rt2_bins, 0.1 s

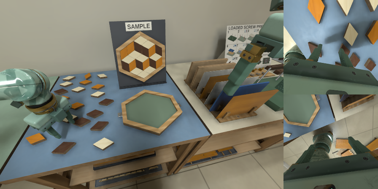R 379 -256 280, 0 0 -100, 0 -100 0, 110. L 461 275 42, -1 1 -100, 92 -38 -1, 55. Base. Camera 222 -6 421, 73 -5 -68, -7 -100 0

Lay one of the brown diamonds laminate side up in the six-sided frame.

0 128 128 128 128 128 128 0 128 128 128 128 128 128 126 128 128 128
